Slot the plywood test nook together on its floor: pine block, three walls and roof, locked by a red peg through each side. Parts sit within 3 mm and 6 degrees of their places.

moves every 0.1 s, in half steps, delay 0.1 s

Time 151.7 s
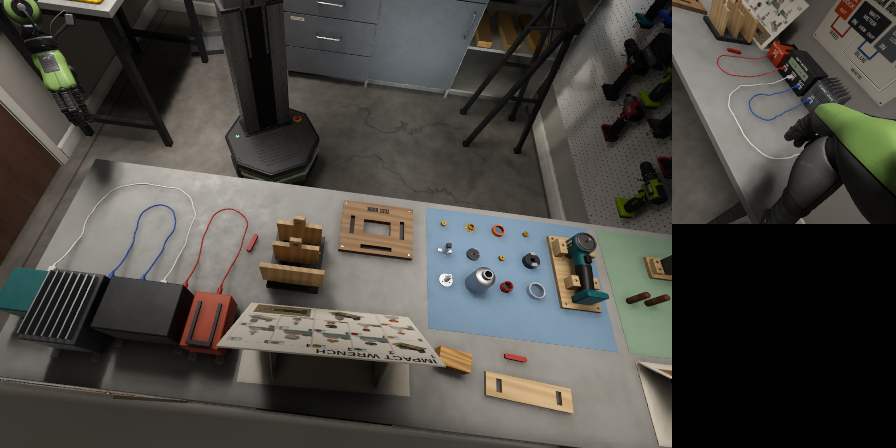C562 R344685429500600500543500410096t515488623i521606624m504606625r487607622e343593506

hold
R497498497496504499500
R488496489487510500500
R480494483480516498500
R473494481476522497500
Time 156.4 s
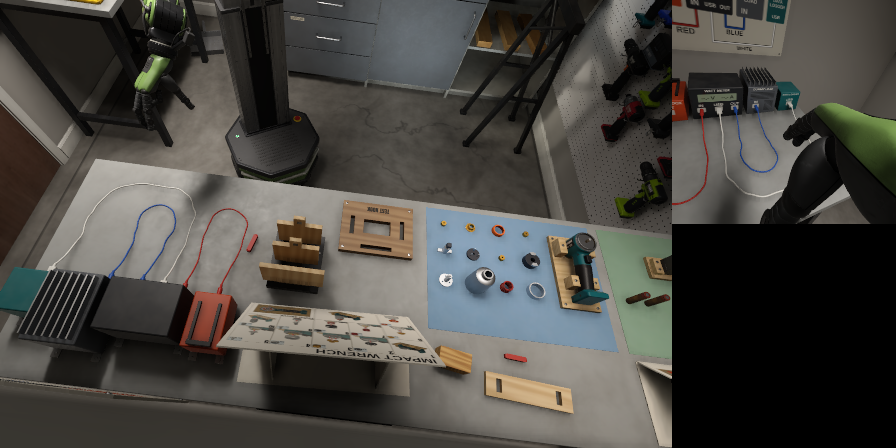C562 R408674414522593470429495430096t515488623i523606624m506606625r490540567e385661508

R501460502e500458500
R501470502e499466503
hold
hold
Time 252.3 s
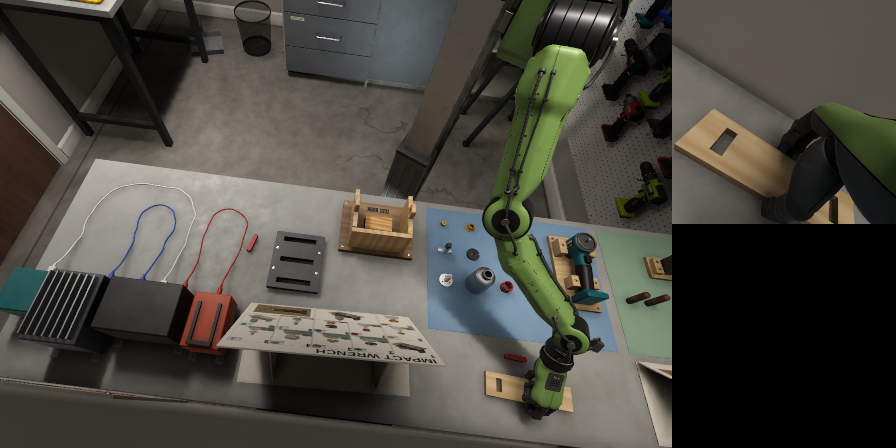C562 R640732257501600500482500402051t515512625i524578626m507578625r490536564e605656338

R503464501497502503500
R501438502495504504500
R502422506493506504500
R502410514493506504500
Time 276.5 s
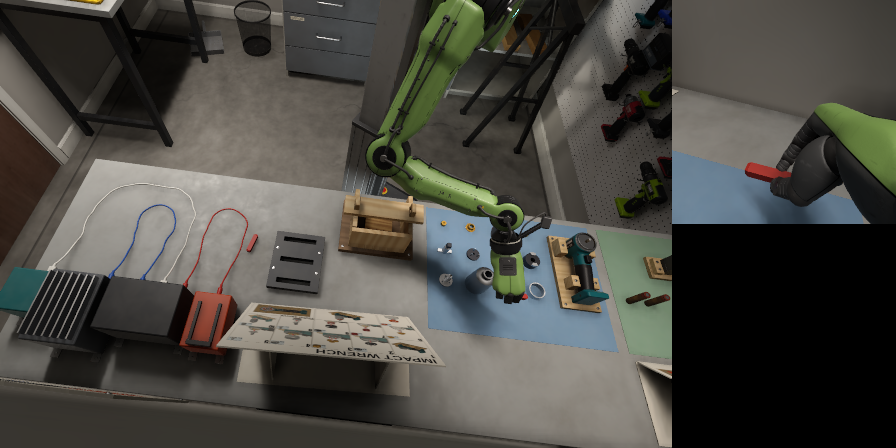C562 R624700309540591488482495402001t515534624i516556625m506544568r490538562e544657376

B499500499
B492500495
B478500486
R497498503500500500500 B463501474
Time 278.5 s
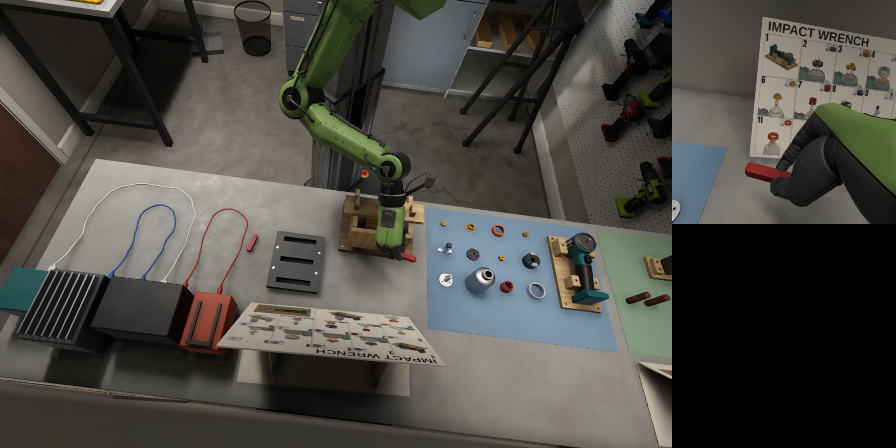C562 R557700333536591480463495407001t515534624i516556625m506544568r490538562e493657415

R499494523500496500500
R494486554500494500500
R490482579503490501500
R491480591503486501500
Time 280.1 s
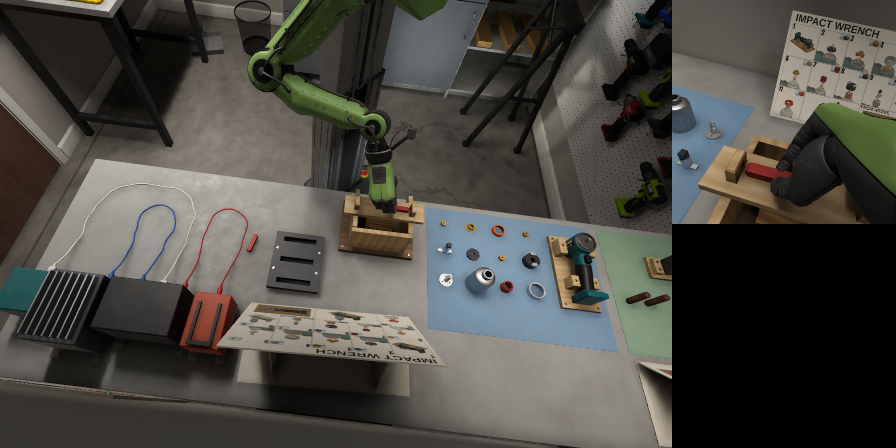C562 R555698366539592494484500401001t515534624i516556625m506544568r490538562e474648428

R503502501
R503504501
R504502501
R506500500
R508500499
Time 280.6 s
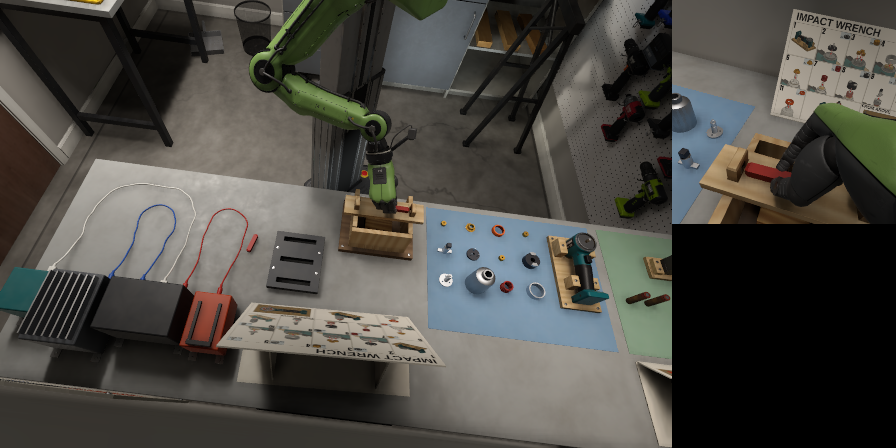C562 R556699366539592494484501401001t515534624i516556625m506544568r490538562e474648428

R508500499
R513500500
R516500499499500498500
R518500498
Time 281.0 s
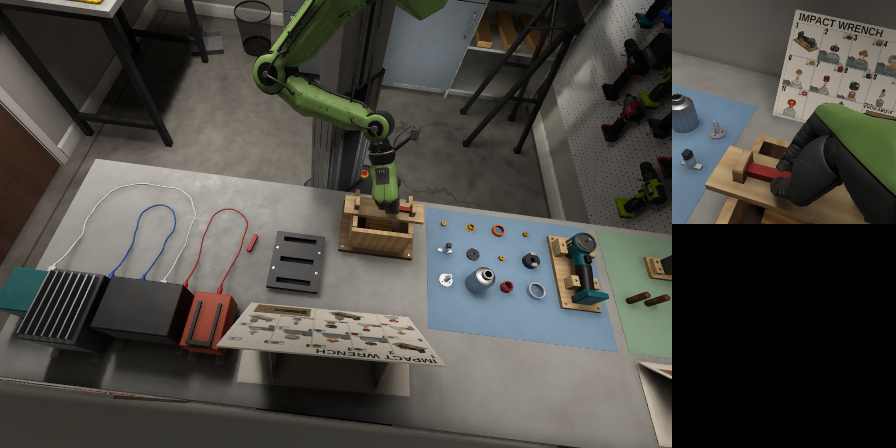C562 R558699366539592494484501401001t515534624i516556625m506544568r490538562e477651429

R518502498501500496500
R516502499
R516500499
R518500498499500498500
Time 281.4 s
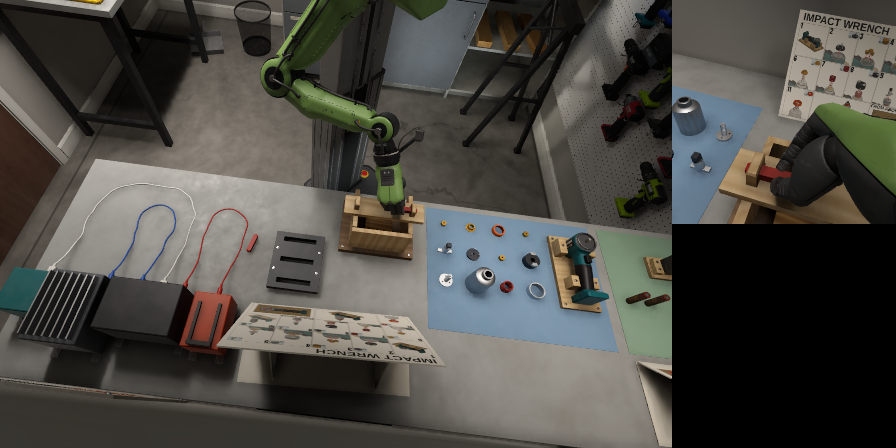C562 R561699366541591494484501401001t515534624i516556625m506544568r490538562e481655431

R518502498
R512500498499500498500
hold
hold
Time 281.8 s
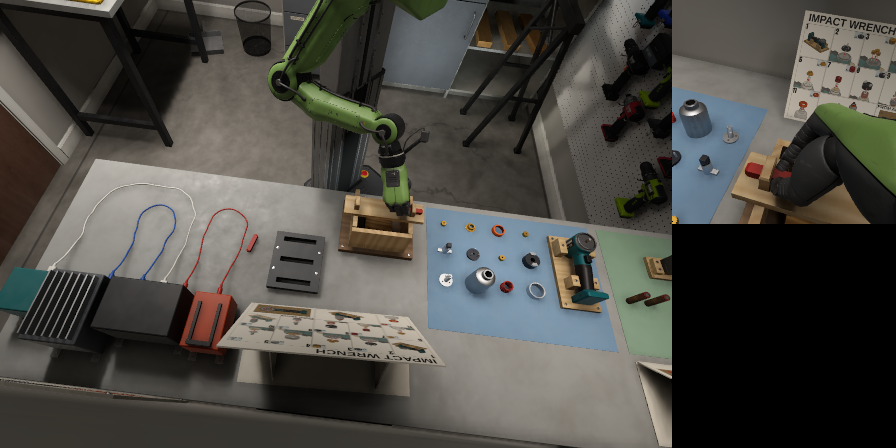C562 R565699365542590495484502401001t515534624i516556625m506544568r490538562e484658432

hold
Rt501507498i501493498r500499501
Rt499500500i500499500r500500501
R500502500t500498500i500501500r500501500
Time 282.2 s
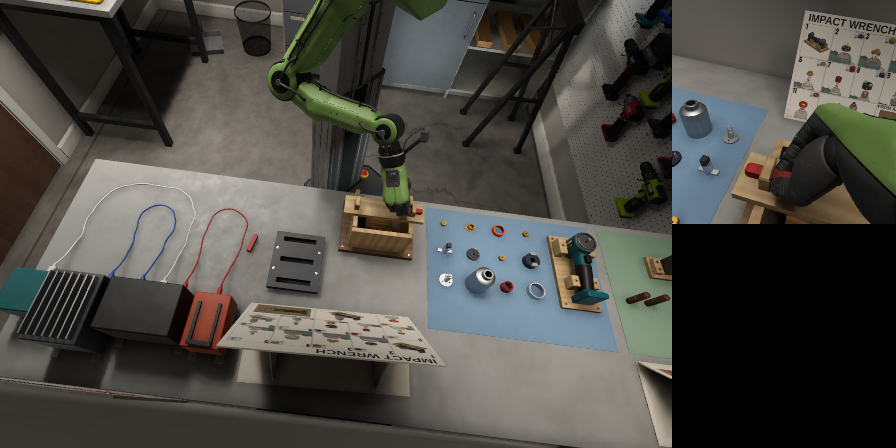C562 R565699365543590495484502401001t515534624i516556625m506544568r490537562e484657432

Rt500497500i500502500r500501499
Rt500497500i499504500
Rt500492500i499510500m500500502r500500501
Rt500482500i499517500m500499503r500501503
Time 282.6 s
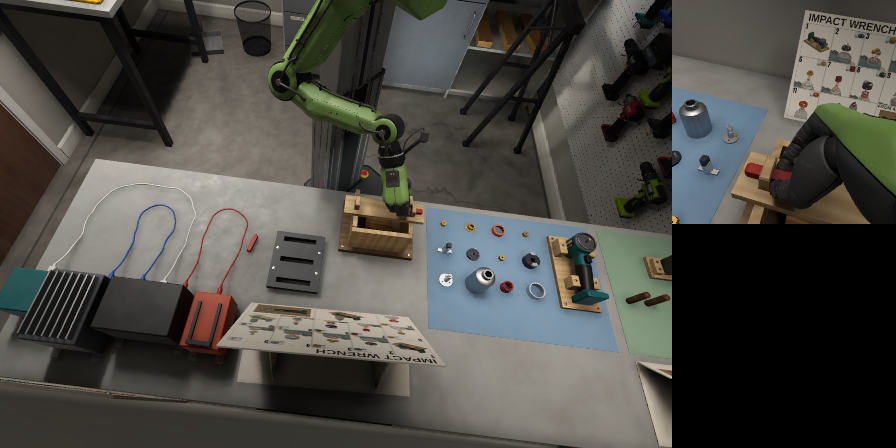C562 R565699365543590495484502401005t515531624i516559625m506544568r490538562e484657432

Rt501475499i500523499m500499503r500502503
Rt501485500i500521499m500500502
R500500500t500496500m500501503r500501501
Rt500503500i500501500
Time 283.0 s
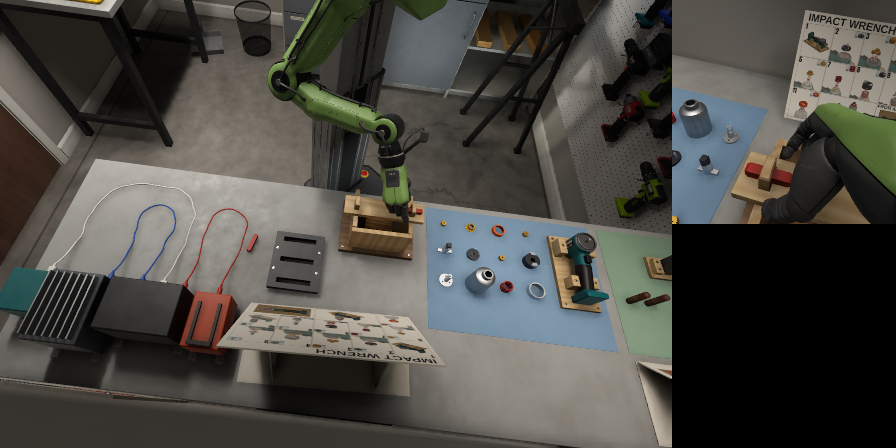C562 R565699365543590495484502401038t515509624i515582625m506543572r490540565e484657432

Rt500503500i500496501m500500502r500500501
Ri500495501
hold
hold
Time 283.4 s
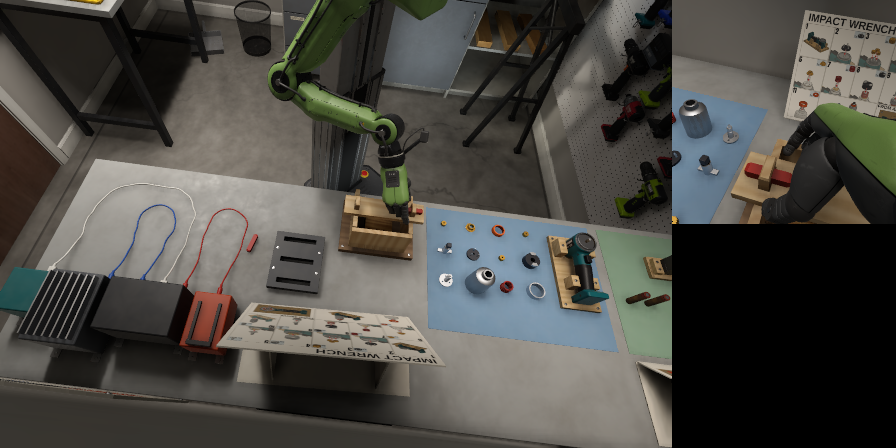C562 R565699365543590495484502401036t515512624i515582625m506544574r490540566e484657432

hold
R500498500
hold
R501486502
R499466503498502501500
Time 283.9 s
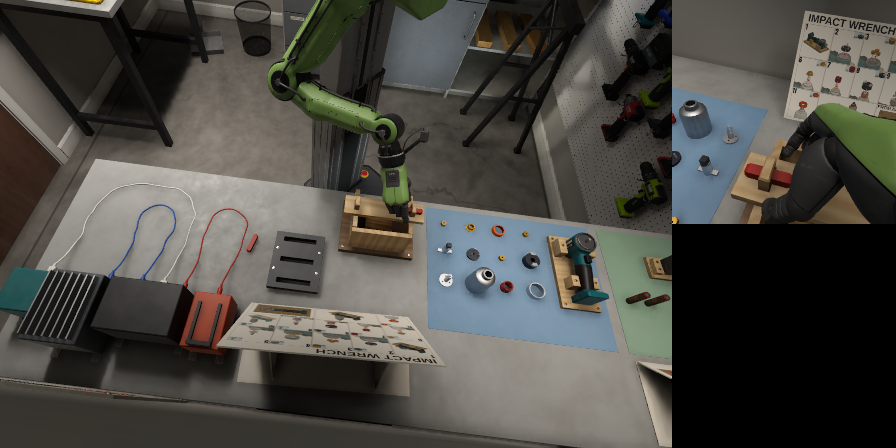C562 R564699365543590495484502401035t515512624i515581625m506543574r490540566e484657432

R486456496498508501500
R463456489500518500500
R445468484502528499500
R437482480502534499500
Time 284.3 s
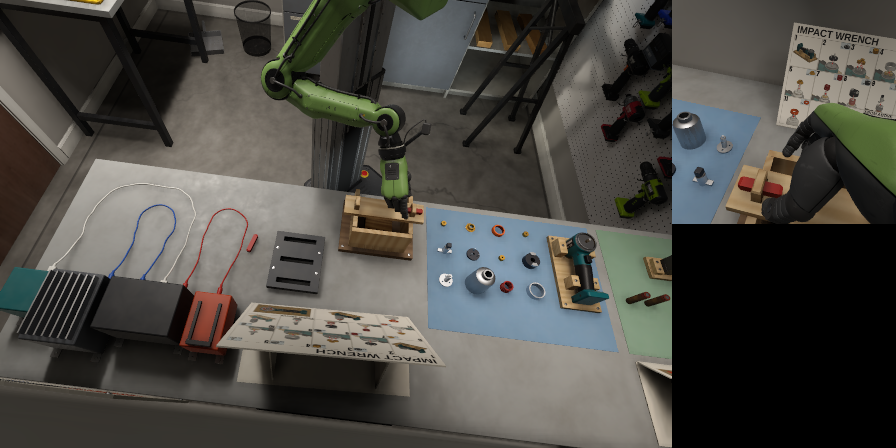C562 R561691365542590491477500403035t515512624i515581625m506543574r490540566e479652427

R439492480502536499500
R442496483503536501500
R446498484503538501500
R449500485500538500500
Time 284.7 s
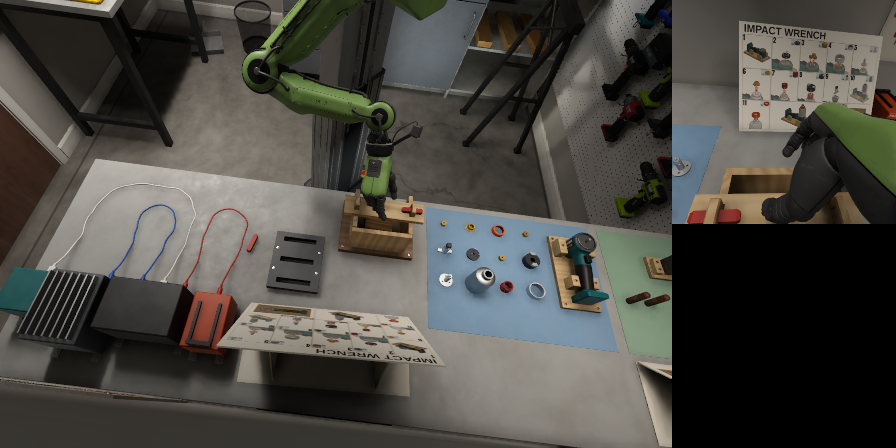C562 R548689360539590482454503411035t515512624i515581625m506543574r490540566e472642419

R449500485500536500500
R448500483498536501500
R451500484496534501500
R453498486496530501500
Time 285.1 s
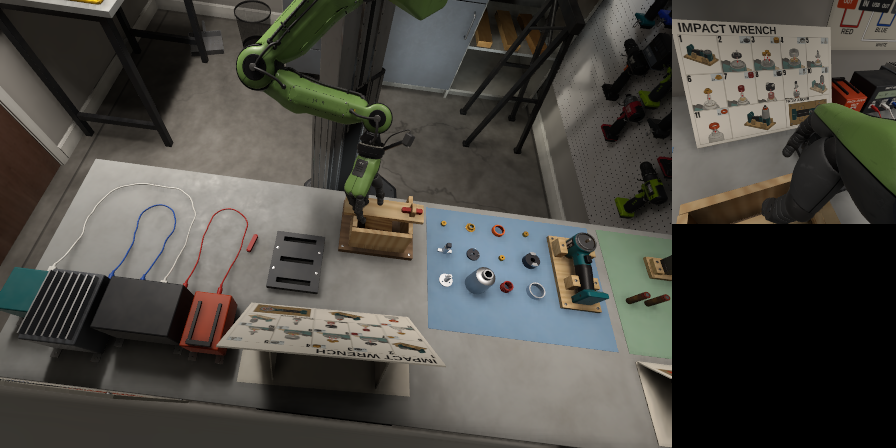C562 R537689357533590472432502427035t515512624i515581625m506543574r490540566e470637416

R458498488494526502500
R465498490496520501500
R477500493497512503500
hold
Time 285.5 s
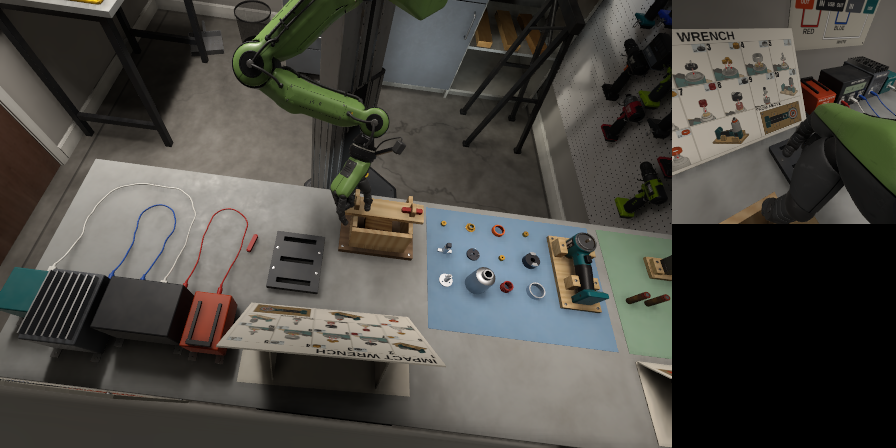C562 R528689354526589463419500441035t515512624i515581625m506543574r490540566e468634414

R497498499500502500500
hold
hold
B500500495
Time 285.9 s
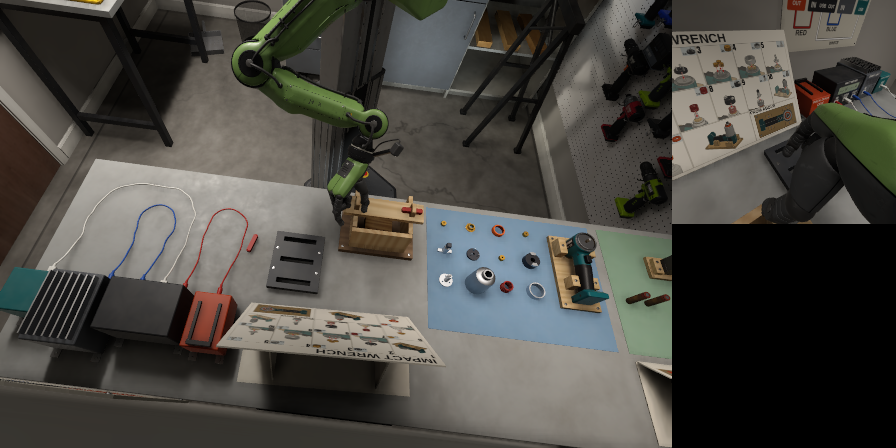C562 R526689353525589462417499444035t515512624i515581625m506543574r490540566e468634414

B500500481
B500500462
B500500448
R497500503 B500500444
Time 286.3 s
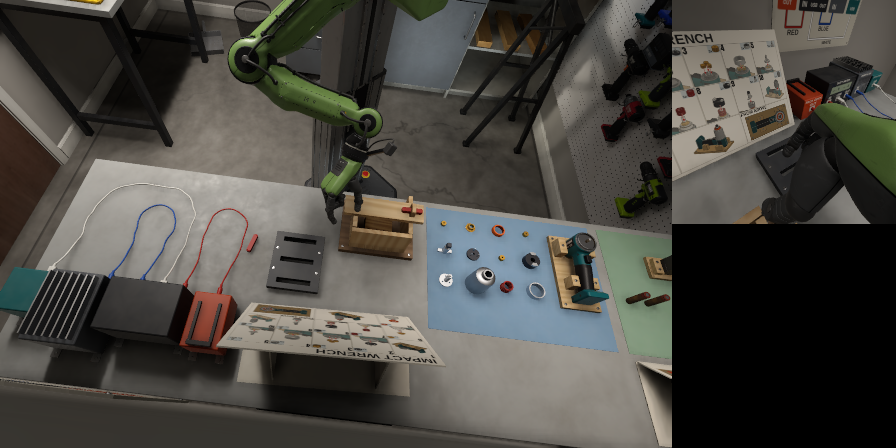C562 R519689355523589461415499448035t515512624i515581625m506543574r490540566e464634418

R497500503500500500500 B500500451
R500500500 B500500466
hold
R505500496
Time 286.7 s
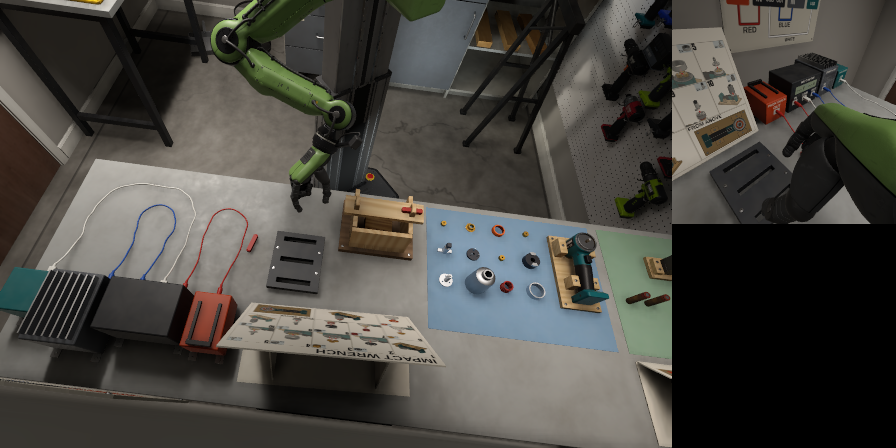C562 R500689361517589458408499460035t515512624i515581625m506543574r490540566e455633431

hold
hold
hold
hold
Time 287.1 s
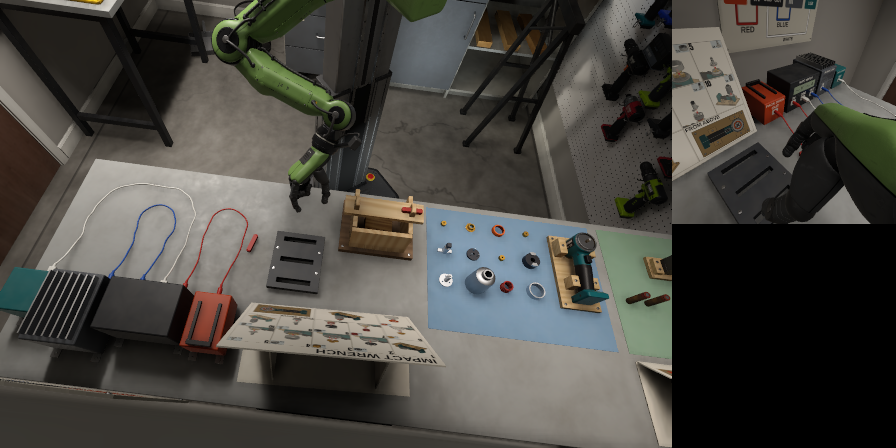C562 R500689360517589458408499461035t515512624i515581625m506543574r490540566e455634431

hold
hold
R480516498500510500500
R456534495500520500500
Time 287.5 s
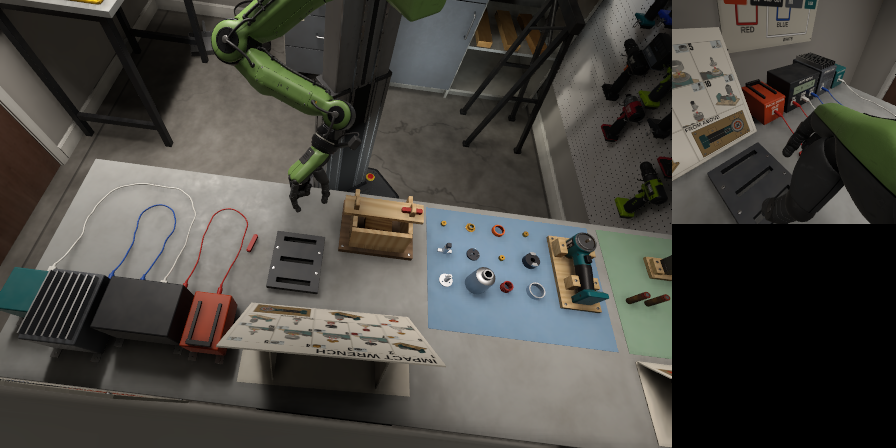C562 R500689360517589458408499461035t515512624i515581625m506543574r490540566e455634431

R440544496500530500500
R436548496497534499500
R439548494497538499500
R443544493498540501500
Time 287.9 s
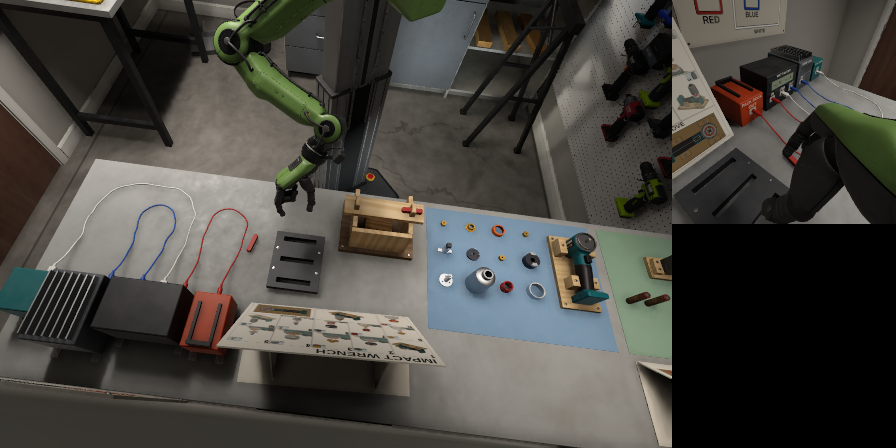C562 R489697359509589455402499479035t515512624i515581625m506543574r490540566e456636433

R444542495498540501500
R443542493497538503500
R441546494497538503500
R439548494497538503500
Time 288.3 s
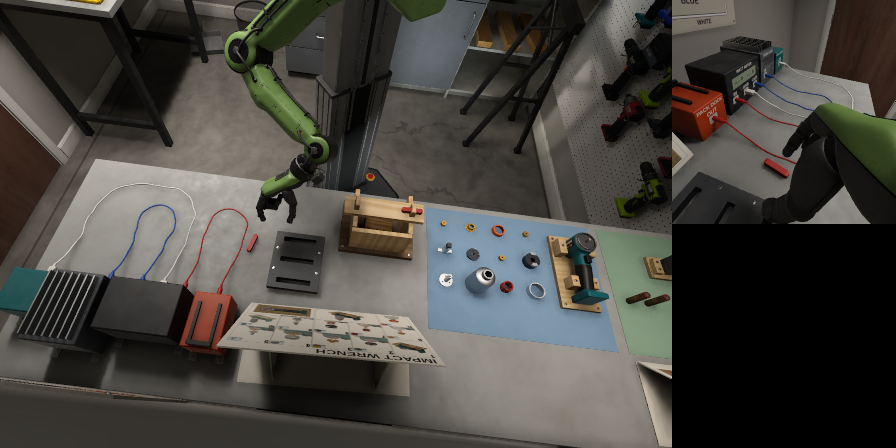C562 R476707358495588453400498508035t515512624i515581625m506543574r490540566e461643434

R441554494498536501500
R448556494498530501500
R463550497499522498500
R477540499501514497500
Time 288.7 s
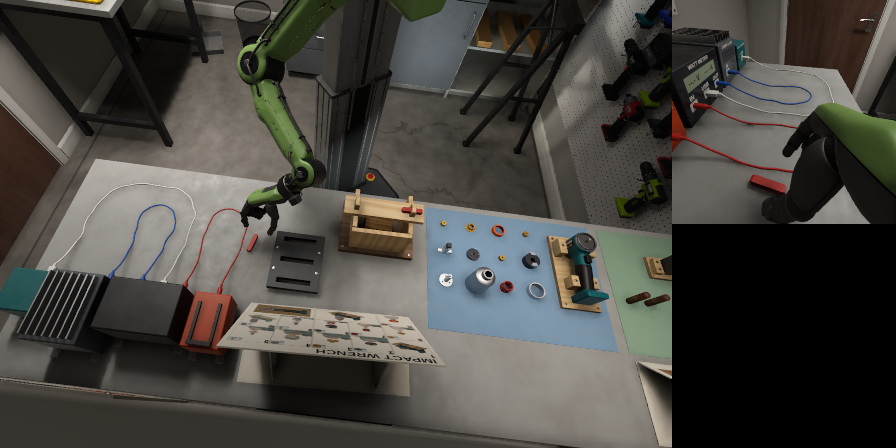C562 R464718357483587454405498533035t515512624i515581625m506543574r490540566e468649431

R489524499
hold
hold
hold
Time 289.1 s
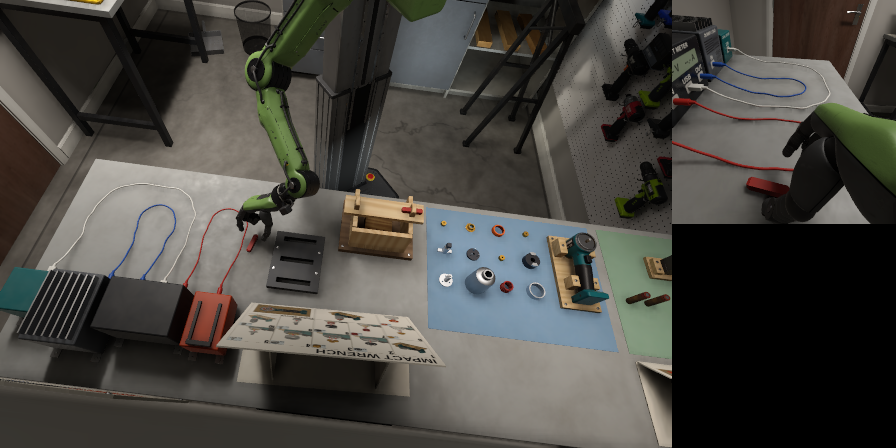C562 R460724357481588456408499538035t515512624i515581625m506543574r490540566e471652430

hold
Rt500503500i500496500
Rt500511500i500488500
Ri500488500
Rt500510500i500495500
Rt500502500i500496500
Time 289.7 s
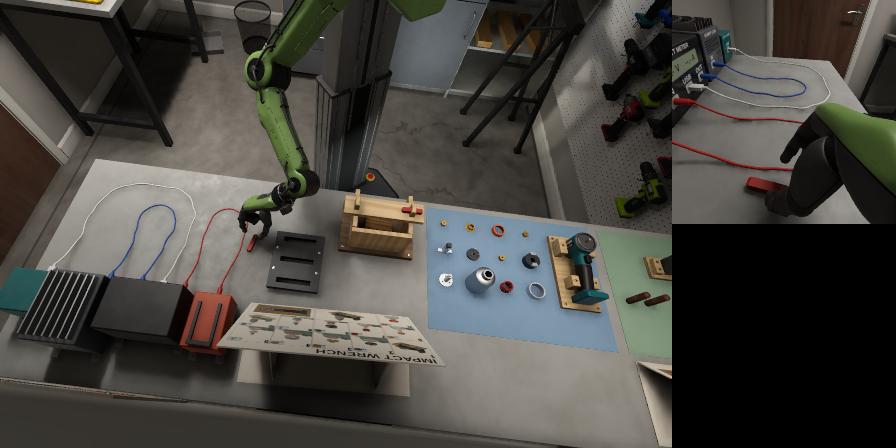C562 R460724357481588456408499538020t515522624i515570626m506543574r490540566e471652430

Rt500502500
Rt500499500
Rt500506499i500494498m500500499r500500499
Rt500501500i500498500m499500500r500501500
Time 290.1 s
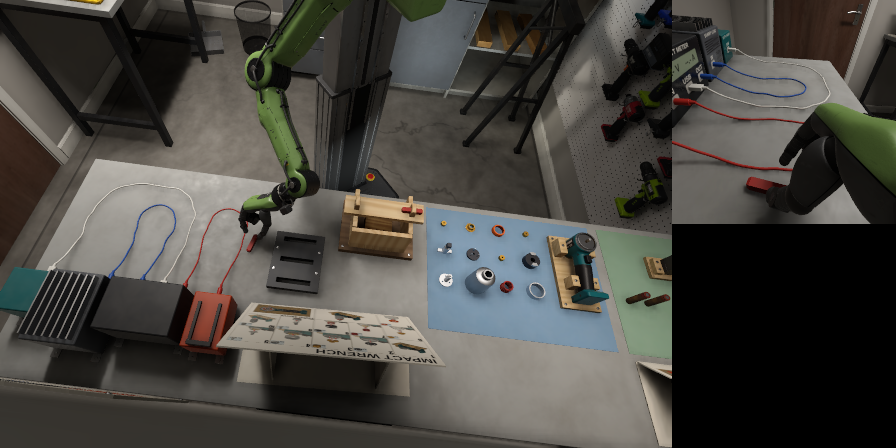C562 R460724357481588456408499538017t515524624i515568626m506543574r490540566e471652430

Rt500505499i500494499m500500499r500500499
Rt500500501i500502501m500500501r500500501
hold
hold
